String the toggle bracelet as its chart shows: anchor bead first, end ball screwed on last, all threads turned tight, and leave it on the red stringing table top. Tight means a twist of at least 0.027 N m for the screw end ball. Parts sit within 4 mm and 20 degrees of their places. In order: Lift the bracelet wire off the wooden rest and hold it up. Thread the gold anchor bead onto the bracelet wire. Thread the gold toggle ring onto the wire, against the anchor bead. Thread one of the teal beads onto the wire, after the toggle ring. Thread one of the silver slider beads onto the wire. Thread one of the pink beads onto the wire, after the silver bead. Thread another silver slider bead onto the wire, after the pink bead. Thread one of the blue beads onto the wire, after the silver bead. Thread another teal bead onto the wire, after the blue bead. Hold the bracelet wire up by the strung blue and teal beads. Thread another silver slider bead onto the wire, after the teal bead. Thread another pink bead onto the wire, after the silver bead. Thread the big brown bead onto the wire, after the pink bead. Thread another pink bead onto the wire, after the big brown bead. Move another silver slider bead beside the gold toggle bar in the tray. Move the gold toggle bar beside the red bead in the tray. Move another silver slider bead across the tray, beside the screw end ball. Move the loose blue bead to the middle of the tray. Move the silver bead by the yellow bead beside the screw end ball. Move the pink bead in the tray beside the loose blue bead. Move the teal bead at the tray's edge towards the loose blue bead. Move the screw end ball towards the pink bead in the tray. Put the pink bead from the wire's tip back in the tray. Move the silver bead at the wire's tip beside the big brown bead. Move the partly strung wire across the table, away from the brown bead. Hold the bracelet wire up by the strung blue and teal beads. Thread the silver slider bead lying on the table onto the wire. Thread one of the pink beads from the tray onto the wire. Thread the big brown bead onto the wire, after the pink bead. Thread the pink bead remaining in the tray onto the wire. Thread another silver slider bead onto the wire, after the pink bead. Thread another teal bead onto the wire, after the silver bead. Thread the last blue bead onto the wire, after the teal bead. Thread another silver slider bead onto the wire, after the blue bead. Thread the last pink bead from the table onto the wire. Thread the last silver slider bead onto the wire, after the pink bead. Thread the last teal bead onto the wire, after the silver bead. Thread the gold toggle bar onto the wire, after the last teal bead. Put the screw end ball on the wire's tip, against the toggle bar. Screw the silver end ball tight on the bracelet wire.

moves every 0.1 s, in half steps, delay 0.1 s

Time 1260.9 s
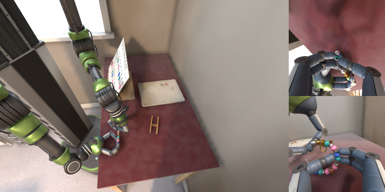C550 R471673315599502515514505401006t500488629i512511630m488511631e384598313 L468669331484599500585514449003t500511629i512489631m488492630e419598415

hold
hold
hold
Rm500498498
hold
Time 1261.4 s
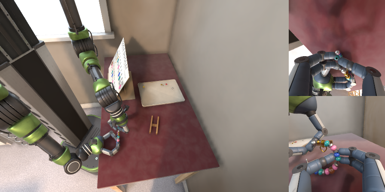C550 R471673315599502515514505401006t500488629i512511630m488511631e384598313 L468669331484599500585514449003t500511629i512489631m488492630e419598415

hold
hold
hold
hold
hold
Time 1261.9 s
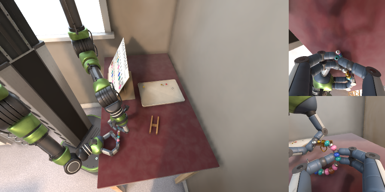C550 R471673315599502515514505401006t500488629i512511630m488511630e384598313 L468669331484599500585514449003t500511629i512489631m488492630e419598415

hold
hold
hold
hold
hold
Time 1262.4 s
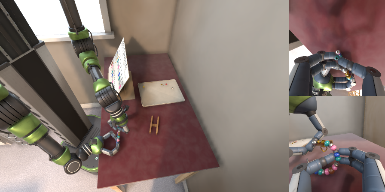C550 R471673315599502515514505401006t500488629i512511630m488511630e384598313 L468669331484599500585514449003t500511629i512489631m488492630e419598415

hold
hold
hold
hold
hold
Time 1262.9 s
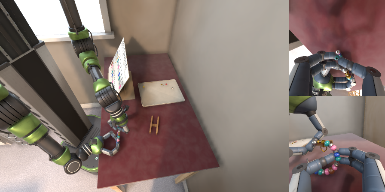C550 R471673315599502515514505401006t500488629i512511630m488511630e384598313 L468669331484599500585514449003t500511629i512489631m488492630e419598415

hold
hold
hold
hold
hold
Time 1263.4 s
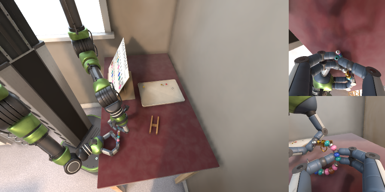C550 R471673315599502515514505401006t500488629i512511630m488511630e384598313 L468669331484599500585514449003t500511629i512489631m488492630e419598415

hold
hold
hold
hold
Rm500499500
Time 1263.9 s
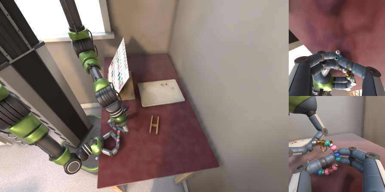C550 R471673315599502515514505401006t500488629i512511630m488511630e384598313 L468669331484599500585514449003t500511629i512489631m488492630e419598415

hold
hold
hold
hold
hold
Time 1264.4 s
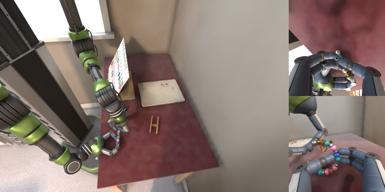C550 R471673315599502515514505401006t500488629i512511630m488511630e384598313 L468669331484599500585514449003t500511629i512489631m488492630e419598415

hold
hold
hold
hold
hold
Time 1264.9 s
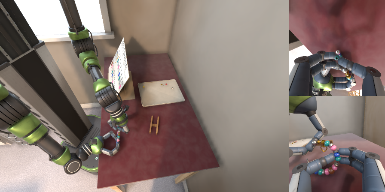C550 R471673315599502515514505401006t500488629i512511630m488511630e384598313 L468669331484599500585514449003t500511629i512489631m488492630e419598415

hold
hold
hold
hold
hold
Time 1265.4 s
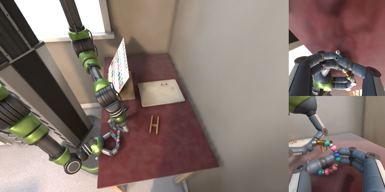C550 R471673315599502515514505401006t500488629i512511630m488511630e384598313 L468669331484599500585514449003t500511629i512489631m488492630e419598415

hold
hold
hold
hold
hold
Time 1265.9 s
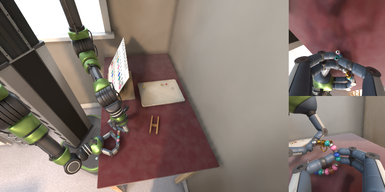C550 R471673315599502515514505401006t500488629i512511630m488511630e384598313 L468669331484599500585514449003t500511629i512489631m488492630e419598415

hold
hold
hold
hold
hold
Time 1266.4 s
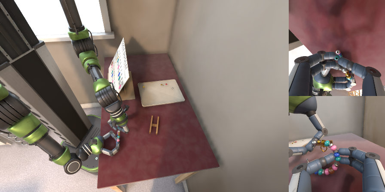C550 R471673315599502515514505401006t500488629i512511630m488511630e384598313 L468669331484599500585514449003t500511629i512489631m488492630e419598415

hold
hold
hold
hold
hold
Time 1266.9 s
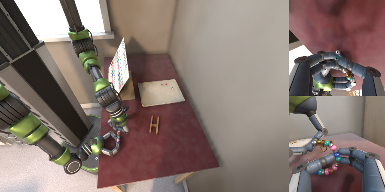C550 R471673315599502515514505401006t500488629i512511630m488511630e384598313 L468669331484599500585514449003t500511629i512489631m488492630e419598415

hold
hold
hold
hold
hold
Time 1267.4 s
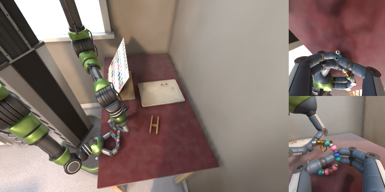C550 R471673315599502515514505401006t500488629i512511630m488511630e384598313 L468669331484599500585514449003t500511629i512489631m488492630e419598415

hold
hold
hold
L496498501
L494498499
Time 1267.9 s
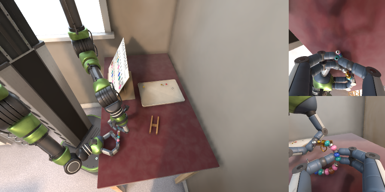C550 R471673315599502515514505401006t500488629i512511630m488511630e384598313 L468669331484599500585514449003t500511629i512489631m488492630e419598415

L492498499
L489498496
L486496496
L486496496
L486496496
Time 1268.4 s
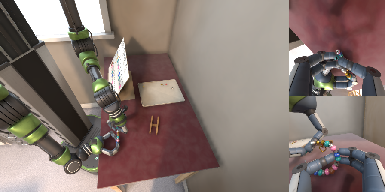C550 R471673315599502515514505401006t500488629i512511630m488511630e384598313 L466668331484599500585514449003t500511629i512489631m488492630e419598415

L489496496
L489496496
hold
L493498498
hold
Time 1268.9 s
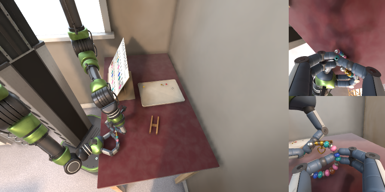C550 R471673315599502515514505401006t500488629i512511630m488511630e384598313 L464668330484599500585514449003t500511629i512489631m488492630e419598415

hold
hold
hold
hold
hold
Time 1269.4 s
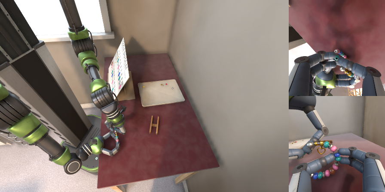C550 R471673315599502515514505401006t500488629i512511630m488511630e384598313 L464668329484599500585514449003t500511629i512489631m488492630e419598415

hold
hold
hold
hold
hold
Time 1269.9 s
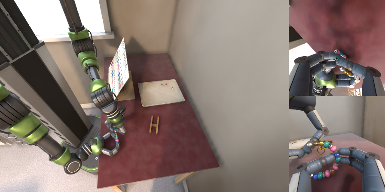C550 R471673315599502515514505401006t500488629i512511630m488511630e384598313 L464668329484599500585514449003t500511629i512489631m488492630e419598415

hold
hold
hold
hold
hold
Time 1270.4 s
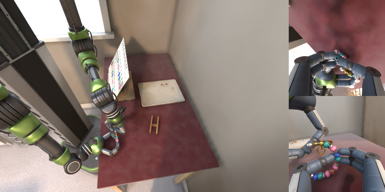C550 R471673315599502515514505401006t500488629i512511630m488511630e384598313 L464668329484599500585514449003t500511629i512489631m488492630e419598415

hold
hold
hold
hold
hold
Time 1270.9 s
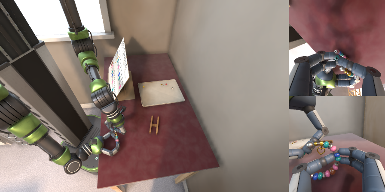C550 R471673315599502515514505401006t500488629i512511630m488511630e384598313 L464668329484599500585514449003t500511629i512489631m488492630e419598415

hold
hold
Rt500503499m500498498
hold
hold
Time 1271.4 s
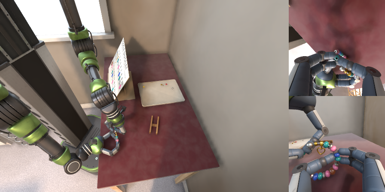C550 R471673315599502515514505401006t500488629i512511630m488511630e384598313 L464668329484599500585514449003t500511629i512489631m488492630e419598415

hold
hold
hold
hold
hold
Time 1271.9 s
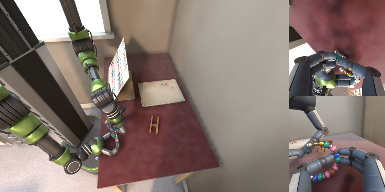C550 R471673315599502515514504401006t500488629i512511630m488511629e384598313 L464668329484599500585514449003t500511629i512489631m488492630e419598415

hold
hold
hold
hold
hold
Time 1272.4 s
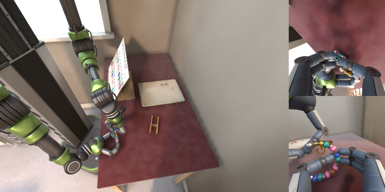C550 R471673315599502515514504401006t500488629i512511630m488510629e384598313 L464668329484599500585514449003t500511629i512489631m488492630e419598415

Rm500499500
hold
hold
hold
hold
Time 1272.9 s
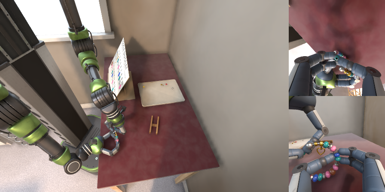C550 R471673315599502515514504401006t500488629i512511630m488511630e384598313 L464668329484599500585514449003t500511629i512489631m488492630e419598415

hold
hold
hold
hold
hold
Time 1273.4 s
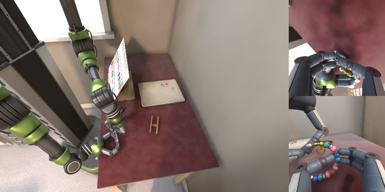C550 R471673315599502515514504401006t500488629i512511630m488511630e384598313 L464668329484599500585514449003t500511629i512489631m488492630e419598415

hold
hold
hold
hold
hold
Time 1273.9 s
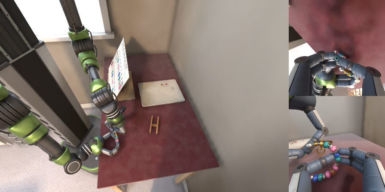C550 R471673315599502515514504401006t500488629i512511630m488511630e384598313 L464668329484599500585514449003t500511629i512489631m488492630e419598415

hold
hold
hold
hold
hold
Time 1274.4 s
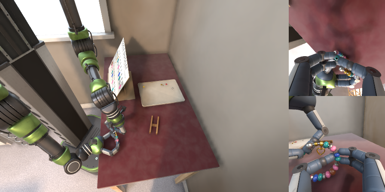C550 R471673315599502515514504401006t500488629i512511630m488511630e384598313 L464668329484599500585514449003t500511629i512489631m488492630e419598415

hold
hold
hold
hold
hold
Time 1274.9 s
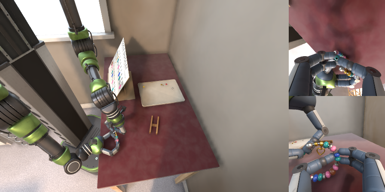C550 R471673315599502515514504401006t500488629i512511630m488511630e384598313 L464668329484599500585514449003t500511629i512489631m488492630e419598415

hold
hold
L498498501
R498496501t500504498i500497499m500499500 L498496501
R498494501 L498492501
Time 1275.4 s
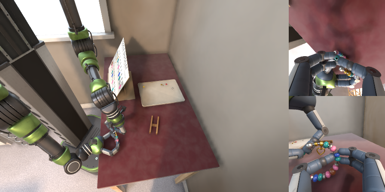C550 R471673315599502515514504401006t500488629i512511630m488511630e384598313 L464668329484599500585514449003t500511629i512489631m488492630e419598415

R498490501 L497490503
R498486501 L498488501
R500484503 L498486501
R500486503 L498486501
R500488503 L498488501
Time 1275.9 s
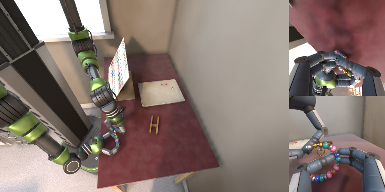C550 R471671315599502515514504401006t500488629i512512631m488511631e381598314 L464666329484599500585514449003t500511629i512489631m488492630e419598415

R498492501
hold
hold
hold
hold
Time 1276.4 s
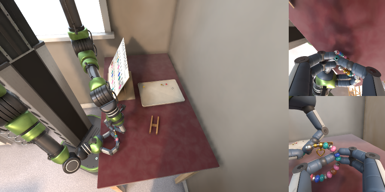C550 R471670315599502515514504401006t500488629i512512631m488511631e379598316 L464665329484599500585514449003t500511629i512489631m488492630e419598415

L498498501
hold
hold
hold
hold
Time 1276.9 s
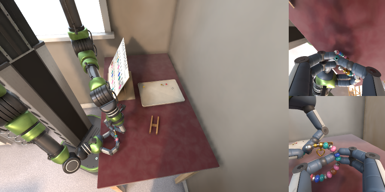C550 R471670315599502514514504401006t500488629i512512631m488511631e379598316 L464665329484599500585514449003t500511629i512489631m488492630e419598415

hold
hold
hold
hold
hold
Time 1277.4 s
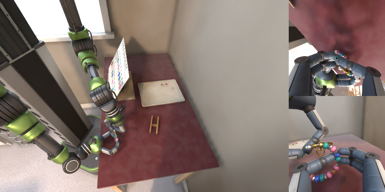C550 R471670315599502515514504401006t500489629i512512631m488511631e379598316 L464665329484599500585514449003t500511629i512489631m488492630e419598415

hold
hold
hold
hold
hold
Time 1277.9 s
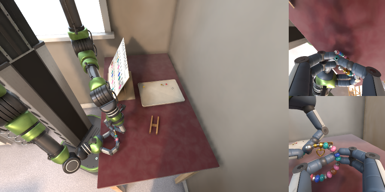C550 R471670315599502515514504401006t500489629i512512631m488511631e379598316 L464665329484599500585514449003t500511629i512489631m488492630e419598415

hold
hold
hold
hold
hold
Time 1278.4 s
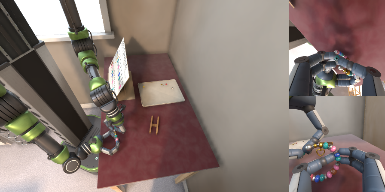C550 R471670315599502515514504401006t500489629i512512631m488511631e379598316 L464665329484599500585514449003t500511629i512489631m488492630e419598415

hold
hold
hold
hold
hold
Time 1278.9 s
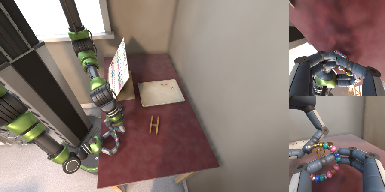C550 R471670315599502515514504401006t500489629i512512631m488511631e379598316 L464665329484599500585514449003t500511629i512489631m488492630e419598415

hold
hold
hold
hold
hold
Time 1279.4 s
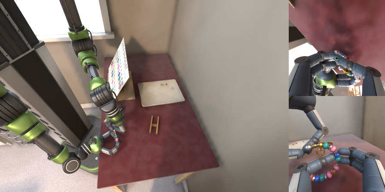C550 R471670315599502515514504401006t500489629i512512631m488511631e379598316 L464665329484599500585514449003t500511629i512489631m488492630e419598415

hold
hold
hold
hold
hold
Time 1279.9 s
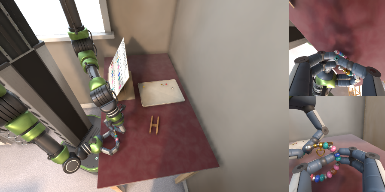C550 R471670315599502515514504401006t500489629i512512631m488511631e379598316 L464665329484599500585514449003t500511629i512489631m488492630e419598415

hold
hold
hold
hold
hold
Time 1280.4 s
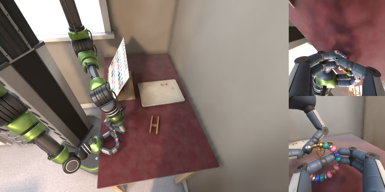C550 R471670315599502515514504401006t500489629i512512631m488511631e379598316 L464665329484599500585514449003t500511629i512489631m488492630e419598415

hold
L501500502
L503500503
L505500503
L508500504
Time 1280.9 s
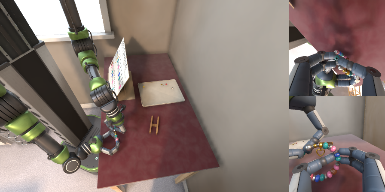C550 R471670315599502515514504401006t500489629i512512631m488511631e379598316 L464665330484599500585514449003t500511629i512489631m488492630e419598415

L509500505
L511500504
L509500505
Rt500503498i500496498m500498498 L509500505
L507500505
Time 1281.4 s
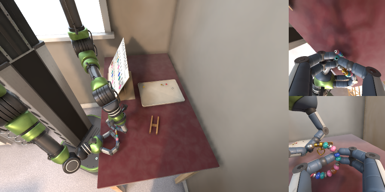C550 R471670315599502515514504401006t500489629i512512631m488511631e379598316 L466665330484599500585514449003t500511629i512489631m488492630e419598415

L507500505
hold
hold
hold
hold
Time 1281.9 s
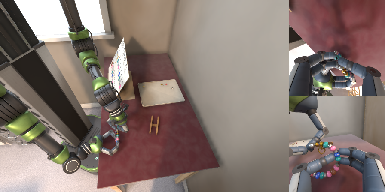C550 R471670315599502515514504401006t500489629i512512631m488511629e379598316 L467665331484599500585514449003t500511629i512489631m488492630e419598415

hold
hold
hold
hold
hold
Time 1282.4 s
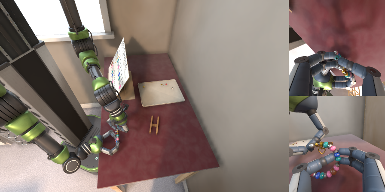C550 R471670315599502515514504401006t500489629i512512631m488511629e379598316 L467665331484599500585514449003t500511629i512489631m488492630e419598415

hold
hold
hold
Ri500496497m500499500
hold
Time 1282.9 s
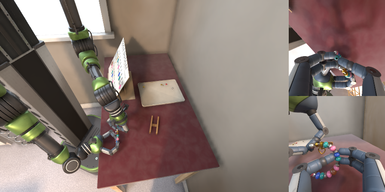C550 R471670315599502515514504401006t500489629i512512631m488511629e379598316 L467665331484599500585514449003t500511629i512489631m488492630e419598415

hold
hold
hold
hold
hold
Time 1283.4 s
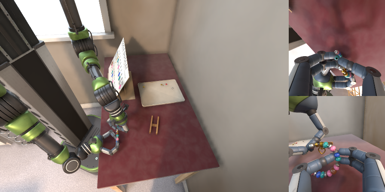C550 R471670315599502515514504401006t500489629i512512630m488511630e379598316 L467665331484599500585514449003t500511629i512489631m488492630e419598415

hold
hold
hold
hold
hold
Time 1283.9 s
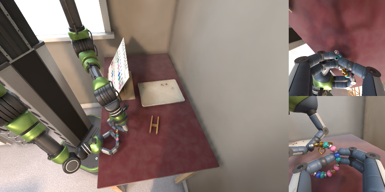C550 R471670315599502515514504401006t500489629i512512630m488511630e379598316 L467665331484599500585514449003t500511629i512489631m488492630e419598415

hold
hold
hold
hold
hold
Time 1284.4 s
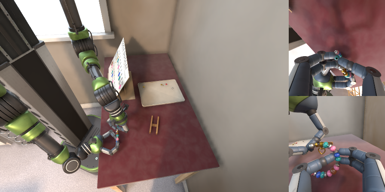C550 R471670315599502515514504401006t500489629i512512630m488511630e379598316 L467665331484599500585514449003t500511629i512489631m488492630e419598415

hold
hold
hold
hold
hold
